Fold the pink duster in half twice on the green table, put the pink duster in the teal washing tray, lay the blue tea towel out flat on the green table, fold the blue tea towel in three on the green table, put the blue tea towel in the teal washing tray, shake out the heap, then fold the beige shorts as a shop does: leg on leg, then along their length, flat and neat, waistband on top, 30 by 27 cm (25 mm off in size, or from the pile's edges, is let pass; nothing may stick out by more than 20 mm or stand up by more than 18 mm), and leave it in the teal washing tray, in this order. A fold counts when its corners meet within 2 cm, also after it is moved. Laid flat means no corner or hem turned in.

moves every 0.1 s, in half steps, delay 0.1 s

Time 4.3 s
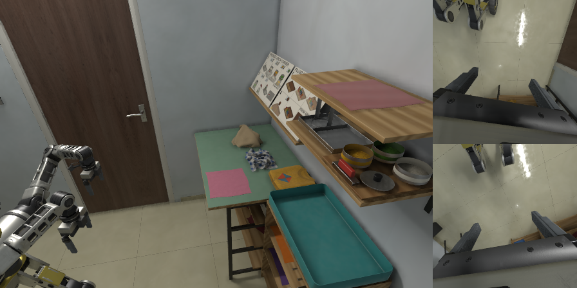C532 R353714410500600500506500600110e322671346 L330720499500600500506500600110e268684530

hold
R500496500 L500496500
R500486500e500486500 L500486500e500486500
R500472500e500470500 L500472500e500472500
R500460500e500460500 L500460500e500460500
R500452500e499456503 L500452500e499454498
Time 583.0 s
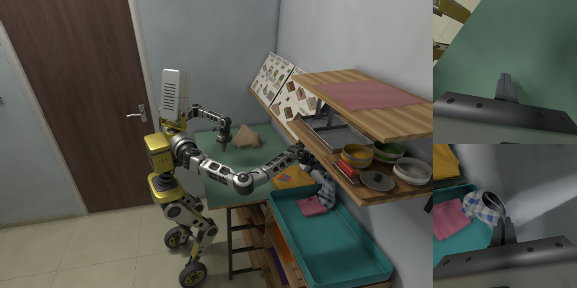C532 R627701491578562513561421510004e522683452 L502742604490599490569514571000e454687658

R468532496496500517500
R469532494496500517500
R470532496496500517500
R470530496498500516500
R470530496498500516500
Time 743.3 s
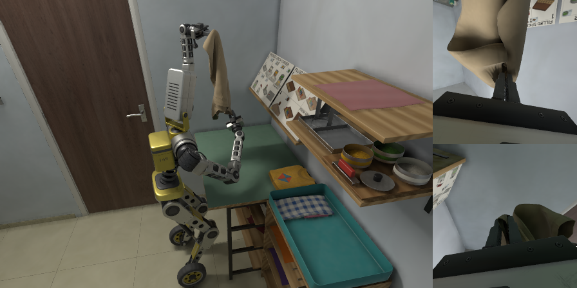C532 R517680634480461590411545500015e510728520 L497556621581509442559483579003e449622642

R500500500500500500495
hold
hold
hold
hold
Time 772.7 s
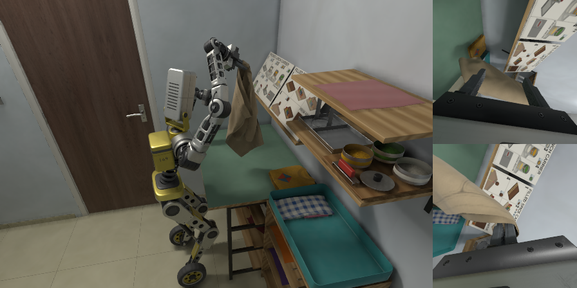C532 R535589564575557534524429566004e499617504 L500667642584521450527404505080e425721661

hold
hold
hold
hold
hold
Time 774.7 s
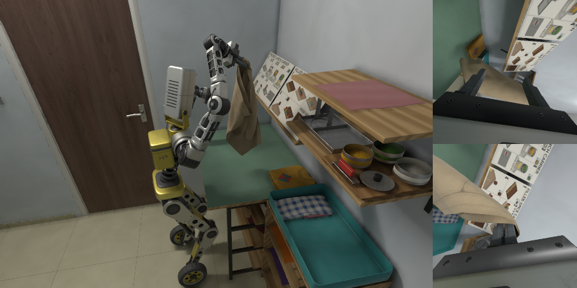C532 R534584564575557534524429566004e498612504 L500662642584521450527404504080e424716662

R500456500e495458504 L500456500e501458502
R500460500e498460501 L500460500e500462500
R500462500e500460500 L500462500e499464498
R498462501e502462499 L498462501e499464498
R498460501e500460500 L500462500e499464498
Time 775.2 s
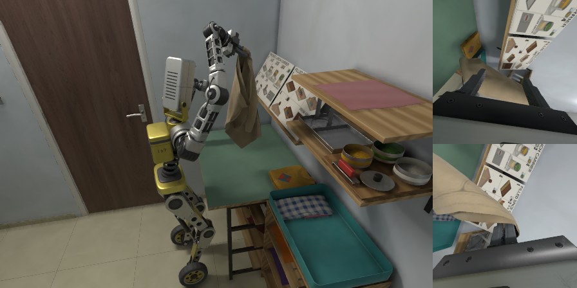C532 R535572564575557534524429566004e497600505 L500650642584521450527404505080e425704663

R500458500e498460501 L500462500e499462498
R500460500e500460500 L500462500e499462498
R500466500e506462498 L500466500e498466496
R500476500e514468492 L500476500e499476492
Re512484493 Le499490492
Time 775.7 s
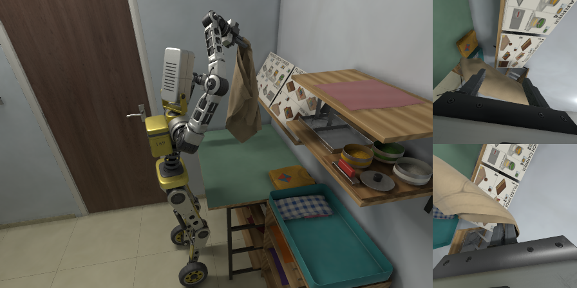C532 R535561564575557534524429566004e497589505 L500639642584521450527404504080e424693662

R499498498
hold
hold
hold
hold
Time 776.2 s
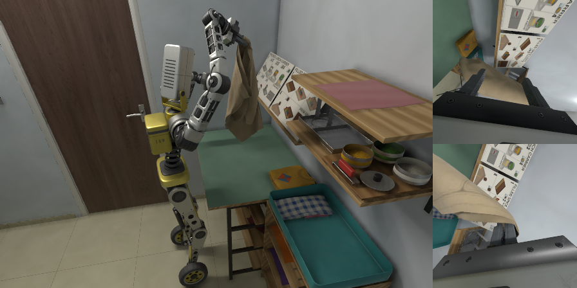C532 R535560564575557534524429566004e499588504 L500638642584521450527404504080e424692661

hold
hold
hold
hold
hold
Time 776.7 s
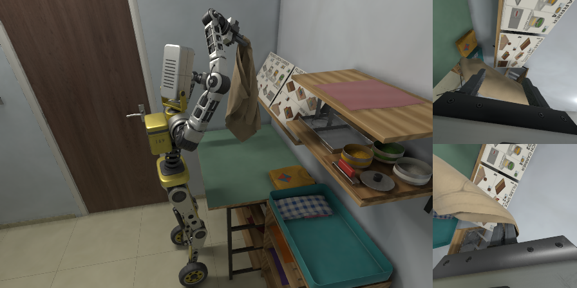C532 R535560564575557534524429566004e499588504 L500638642584521450527404504080e424692661

hold
hold
hold
hold
hold
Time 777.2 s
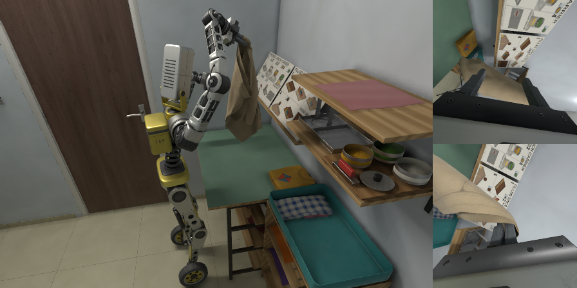C532 R534560564575557534524429566004e499588504 L500638642584521450527404504080e424692661

hold
hold
hold
hold
hold
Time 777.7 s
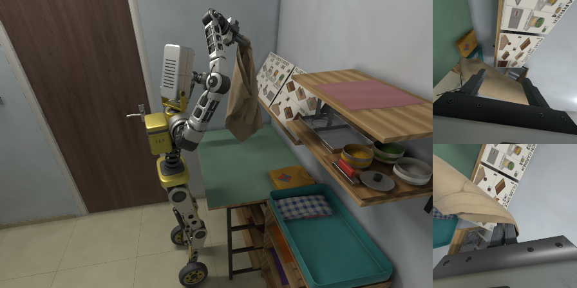C532 R535560564575557534524429566004e499588504 L500638642584521450527404504080e424692661

hold
hold
hold
hold
hold
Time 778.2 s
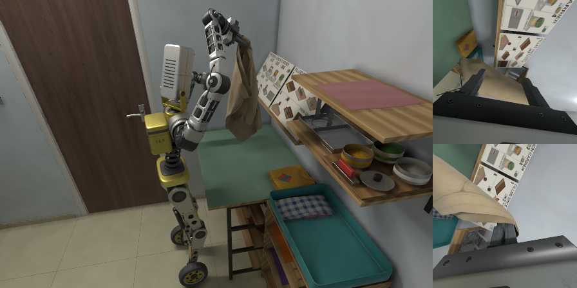C532 R535560564575557534524429566004e499588504 L500638642584521450527404504080e424692661

hold
hold
hold
hold
R499508498500498504500 L499506498
R500518496498498510500e505502491 L497512499
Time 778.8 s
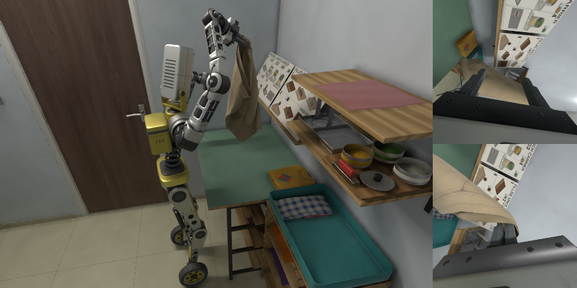C532 R535560564575557534524429566004e499588504 L500638642584521450527404504080e424692661

R500528496497498512500e506502484 L498520501
R499534494496496515500e507504482 L498524501
R499538494495494518500e509504481 L499526498
R499538494495494518500e510504483 L499526498
R499538492495496518500e508504483 L497526499
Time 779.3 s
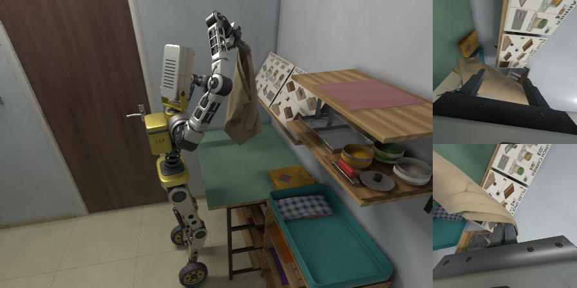C532 R535568563566567534530435570004e501588500 L500644642584521450527404505080e424697658

R497538493493496518500e505504487 L497524499
R497536493493496518500e503502488 L497524499
R498534494493498518500e502500490 L497524499
R497532493494500520500e501500493 L497522499
R495532493494500520500e499500494 L499520498
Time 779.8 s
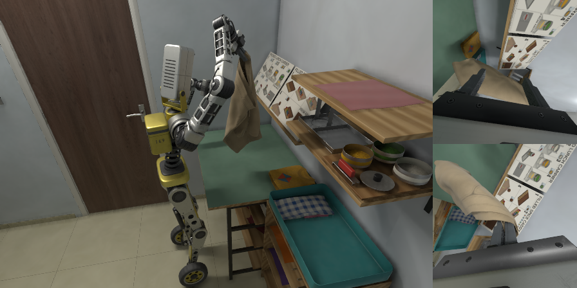C532 R534579561552579531538446575004e503589496 L499651642584521450527404505080e422702653

R496530495495498519500e499500494 L499522498
R496528495495498518500e498500496 L497522499
R497528493493498518500e499500498 L497520499
R495528493493500518500e498498501 L497520499
R495526493493502518500e496498502 L497520497
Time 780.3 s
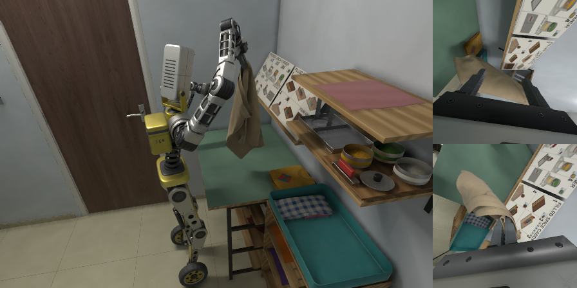C532 R533587559536589526546458579004e503589495 L499656642584521450527404505080e420706649

R495524493493502518500e495498504 L497520497
R496520495492502517500e499498507 L497518497
R496516495492502512500e500498509 L497516497
R497512497495502509500e501500506 L498514496
R498508496497502508500 L498510496
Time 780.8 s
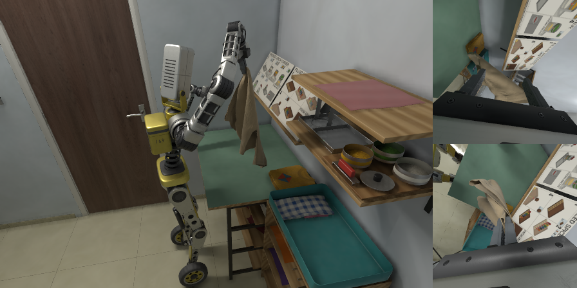C532 R532594558522596519553472580004e502589496 L498661641584521450527404504080e419709644

R499504498 L499504498
hold
hold
hold
hold
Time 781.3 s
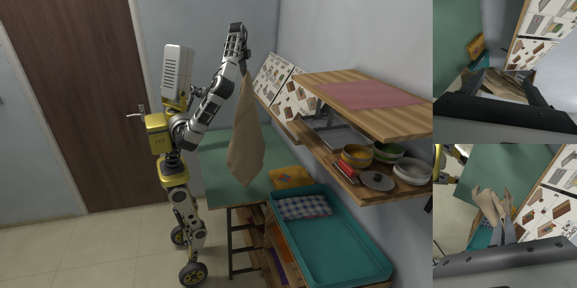C532 R532595558519597518554475580004e503589497 L498663640584521450527404504080e418710643

hold
hold
hold
hold
hold
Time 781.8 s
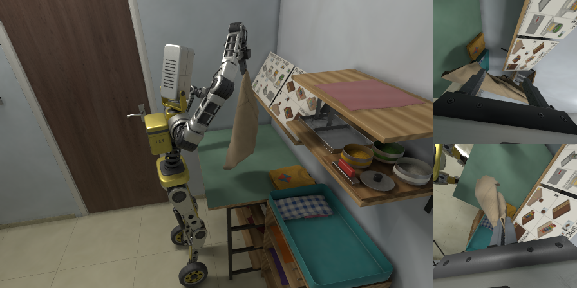C532 R532595558519597518554475580004e503589497 L498663641584521450527404505080e418710643

hold
hold
hold
hold
hold
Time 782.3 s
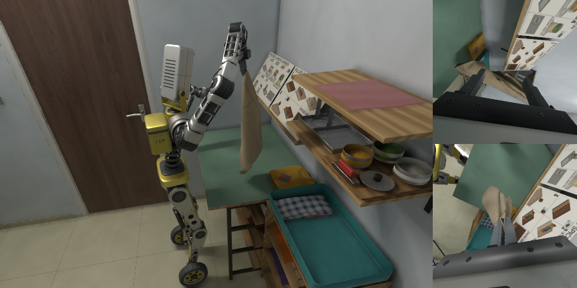C532 R532595558519597518554475580004e503589497 L498663641584521450527404504080e418710643

hold
hold
hold
hold
hold
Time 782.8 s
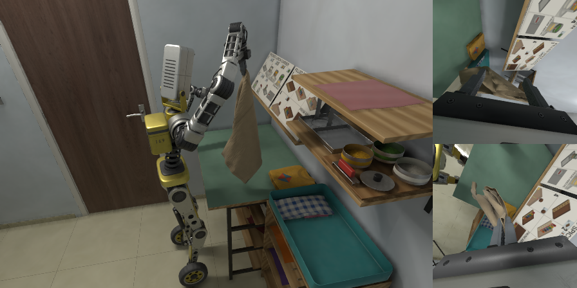C532 R532595558519597518554475580004e503589497 L498663641584521450527404504080e418710643

hold
hold
hold
hold
hold
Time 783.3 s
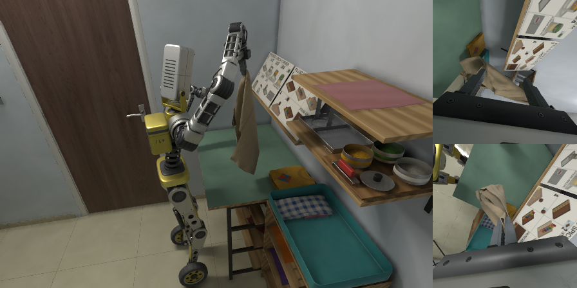C532 R532595558519597518554475580004e503589497 L498663641584521450527404504080e418710643

hold
hold
hold
hold
hold
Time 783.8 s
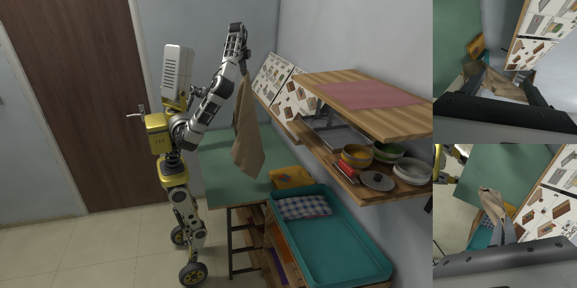C532 R532595558519597518554475580004e503589497 L498663640584521450527404504080e418710643

hold
hold
hold
hold
hold
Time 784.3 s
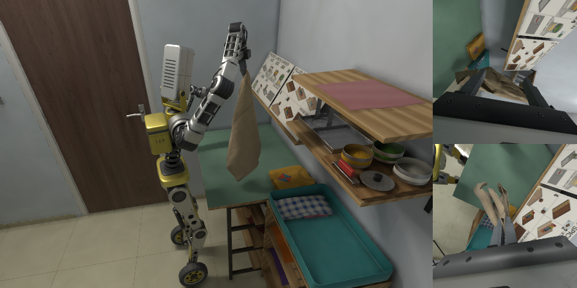C532 R532595558519597518554475580004e503589497 L498663641584521450527404504080e418710643

hold
hold
hold
hold
hold
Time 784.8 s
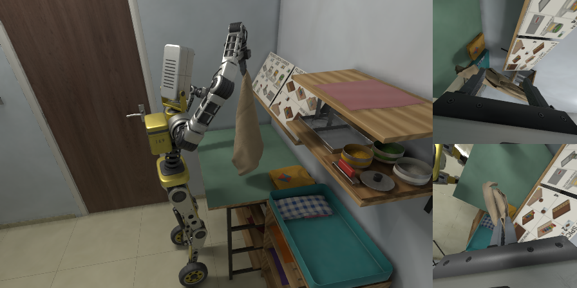C532 R532595558519597518554475580004e503589497 L498663641584521450527404504080e418710643

hold
hold
hold
hold
hold
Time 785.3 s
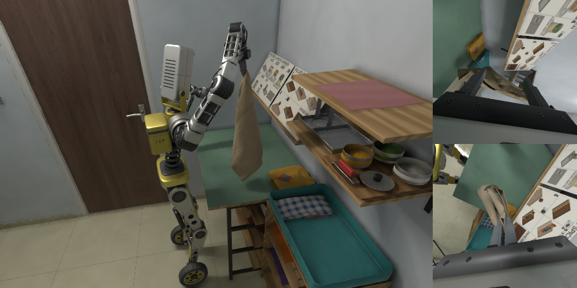C532 R532595558519597518554475580004e503589497 L498663641584521450527404504080e418710643

hold
hold
hold
hold
hold
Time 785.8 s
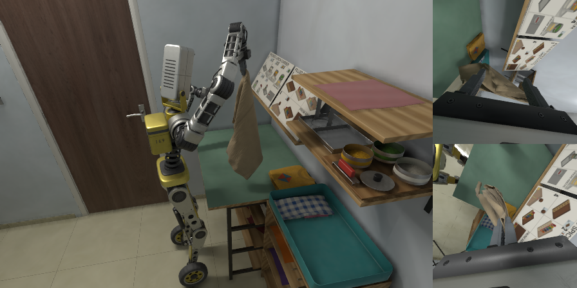C532 R532595558519597518554475580004e503589497 L498663641584521450527404504080e418710643

hold
hold
hold
hold
hold
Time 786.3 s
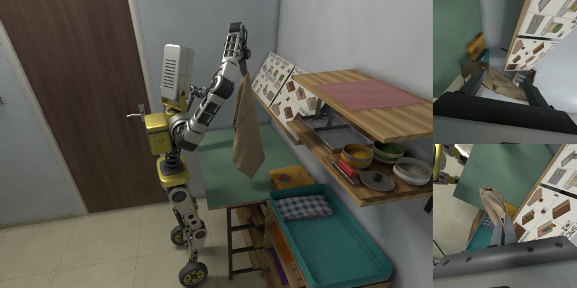C532 R532595558519597518554475580004e503589497 L498663641584521450527404504080e418710643

hold
hold
hold
hold
hold
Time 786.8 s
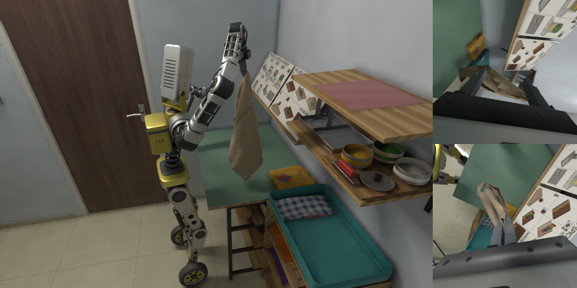C532 R532595558519597518554475580004e503589497 L498663641584521450527404504080e418710643

hold
hold
hold
hold
hold
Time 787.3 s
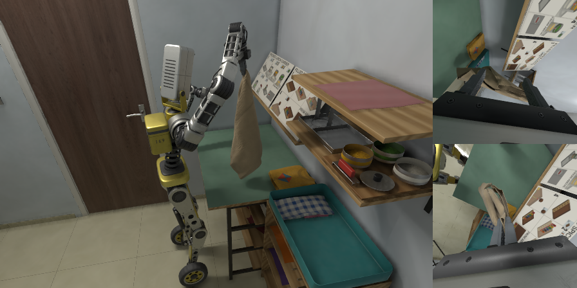C532 R532595558519597518554475580004e503589497 L498663641584521450527404504080e418710643

hold
hold
hold
hold
hold
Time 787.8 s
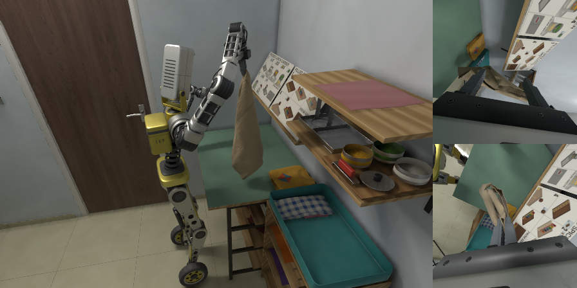C532 R532595558519597518554475580004e503589497 L498663641584521450527404504080e418710643

hold
hold
hold
hold
hold
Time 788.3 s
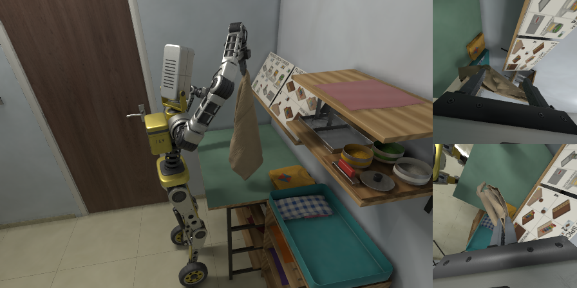C532 R532595558519597518554475580004e503589497 L498663641584521450527404504080e418710643

hold
hold
hold
hold
hold
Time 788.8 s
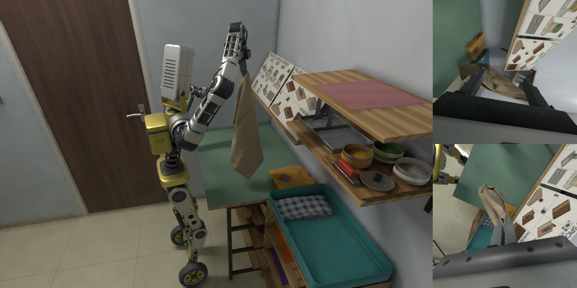C532 R532595558519597518554475580004e503589497 L498663641584521450527404504080e418710643

hold
hold
hold
hold
hold
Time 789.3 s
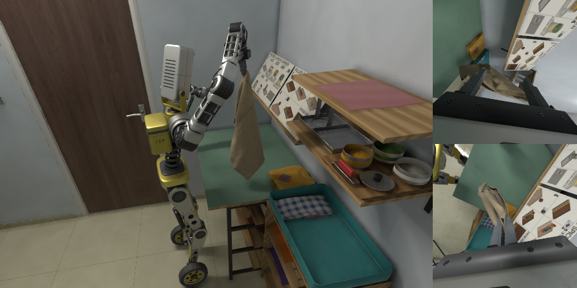C532 R532595558519597518554475580004e503589497 L498663641584521450527404504080e418710643

hold
hold
hold
hold
hold
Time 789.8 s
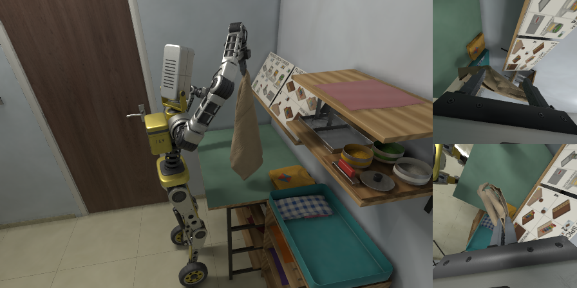C532 R532595558519597518554475580004e503589497 L498663641584521450527404504080e418710643

hold
hold
hold
hold
hold
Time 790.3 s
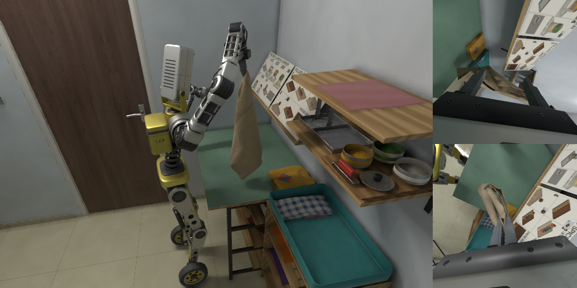C532 R532595558519597518554475580004e503589497 L498663641584521450527404504080e418710643

hold
hold
hold
hold
hold
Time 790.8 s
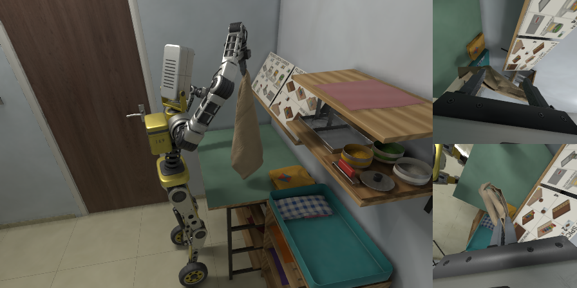C532 R532595558519597518554475580004e503589497 L498663641584521450527404504080e418710643

hold
hold
hold
hold
hold
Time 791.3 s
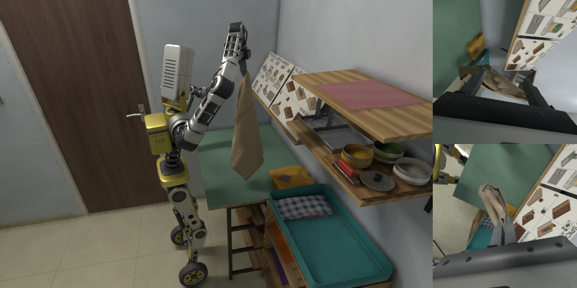C532 R532595558519597518554475580004e503589497 L498663641584521450527404504080e418710643

hold
hold
hold
hold
hold
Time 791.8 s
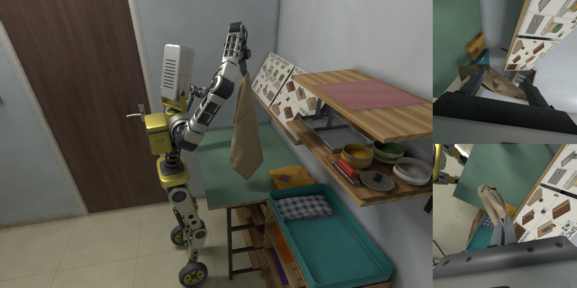C532 R532595558519597518554475580004e503589497 L498663641584521450527404504080e418710643

hold
hold
hold
hold
hold
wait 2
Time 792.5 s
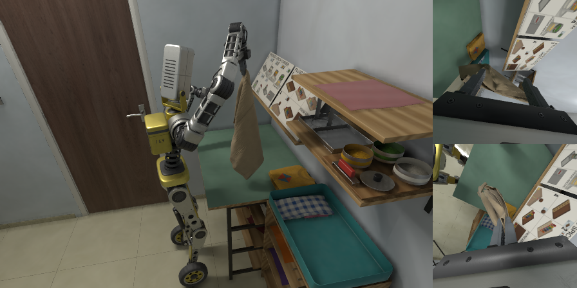C532 R532595558519597518554475580004e503589497 L498663641584521450527404504080e418710643

hold
hold
hold
hold
hold
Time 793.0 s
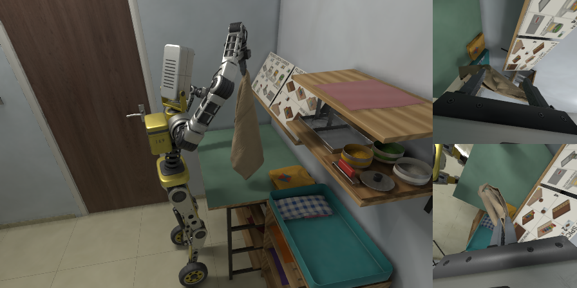C532 R532595558519597518554475580004e503589497 L498663641584521450527404504080e418710643

hold
hold
hold
hold
hold
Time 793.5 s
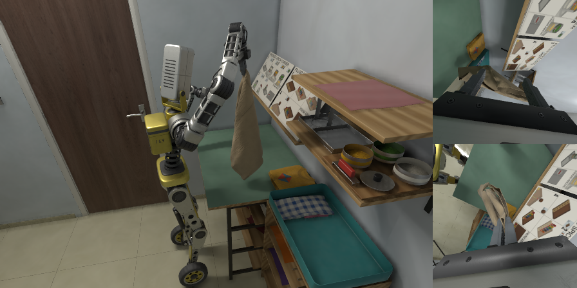C532 R532595558519597518554475580004e503589497 L498663641584521450527404504080e418710643

hold
hold
hold
hold
hold
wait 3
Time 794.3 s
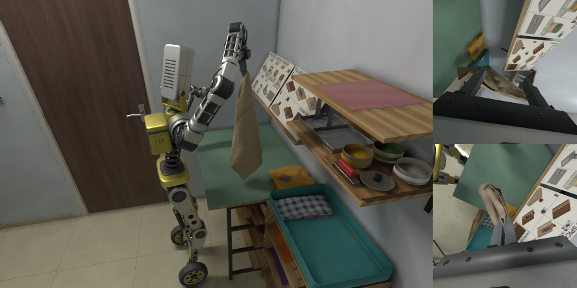C532 R532595558519597518554475580004e503589497 L498663641584521450527404504080e418710643

hold
hold
hold
hold
hold
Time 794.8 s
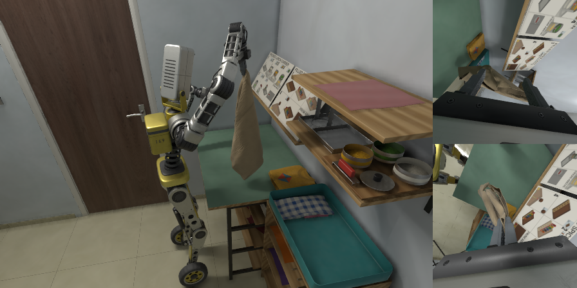C532 R532595558519597518554475580004e503589497 L498663641584521450527404504080e418710643

hold
hold
hold
hold
hold
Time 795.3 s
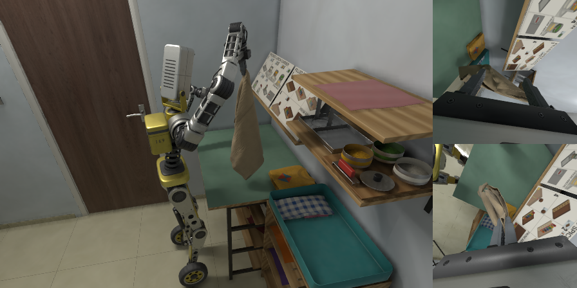C532 R532595558519597518554475580004e503589497 L498663641584521450527404504080e418710643

hold
hold
hold
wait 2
R500500500500504500500 L502500495496500502500
R500500500501510502500 L506500489492500506497
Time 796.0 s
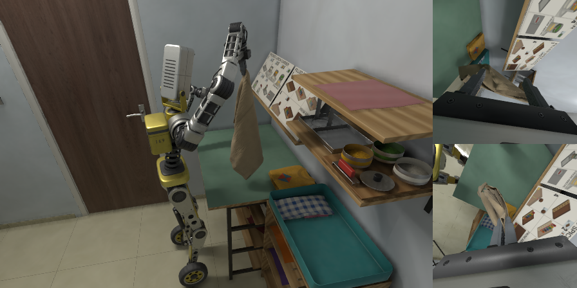C532 R532595558519597518554475580004e503589497 L498663641584521450527404504080e418710643

R500498500503514501500 L511498484489498509500
R503498501503516501500 L512496482488498512500
R503498501503516503500 L512496477486498513500
R503500501503518503500 L514498477484498513497
R502500499505520502500 L515498474484498513500
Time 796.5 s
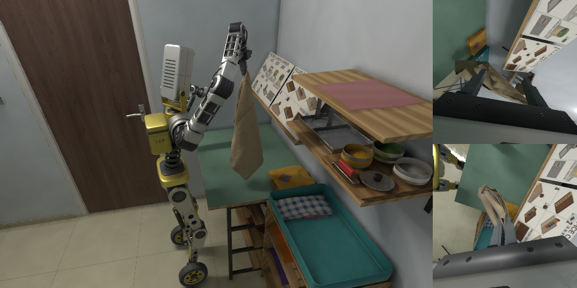C532 R532595558519597518564474572004e502589497 L501662636583523449535408515077e419709645

R500498500505520502500 L515498474484498513500
R500498500503518503500 L515498474484498513500
R502500504503518503500 L513498475484498513496
R503500503505520502500 L512496473484496513500
R503500501505520502500 L514496472484496513500
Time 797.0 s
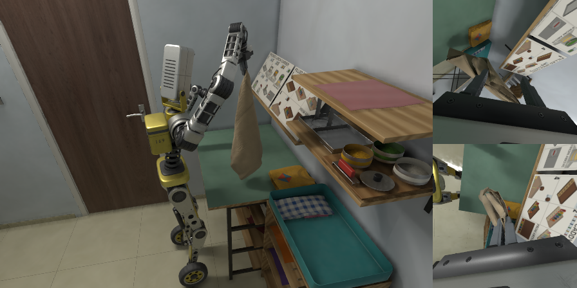C532 R533595558520596518577473558004e502589497 L505662629581526447546416529070e421707648

R500498500505518502500 L514498472484498513500
R500498500504518505500e492496497 L512498473483498512497
R500500500504520505500 L512498473484498513500
R501500502505520502500 L513498470482498514500
R503498501505518502500 L513498470482498514500
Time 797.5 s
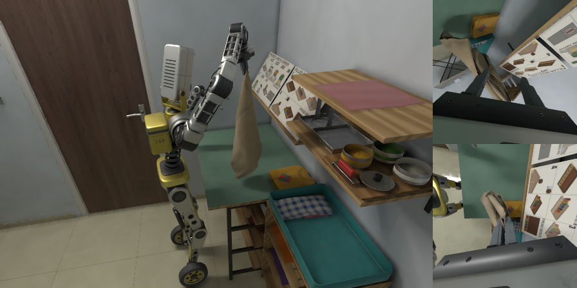C532 R533596558520596519587474541004e501588496 L509661621579528445556429543067e424704651

R502498499503518503500 L512498473484498513497
R500500500503516503500 L511498471484496513500
R501500502503512501500 L511498471484494513500
R503498501503512501500 L513498470486496513500
R503498501503512501500 L513498470486496513500
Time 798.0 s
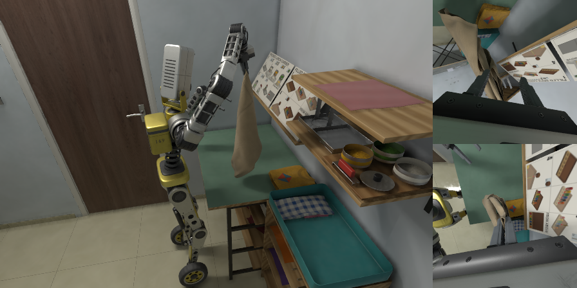C532 R534596559521596519593474526004e501588496 L512661613577530443562445555064e428703653

R500500500503512501500 L512500468485496515500
R500500500503512503500 L511500469485494515496
R502500499505512502500 L511498469484494513500e531500495
R503500501504512500500 L512498468484496513500
R503498501503512501500 L512498468484496513500
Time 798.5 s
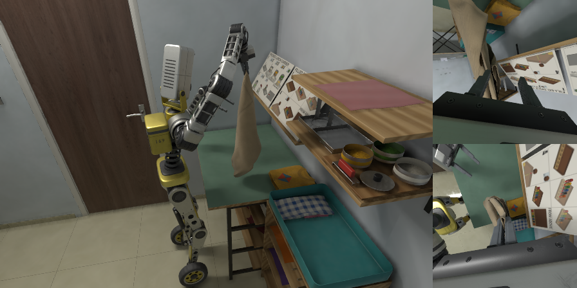C532 R534596559522596520596475515004e501588496 L516660605575532442566462565060e435701653

R501498502503512501500 L512498468484496513500
R500500500503512503500 L512500467485496515500
R500500500503514503500 L512500467485494515497
R502500499503514501500 L511498465486494513500
R500500500503512501500 L511498465486496513500
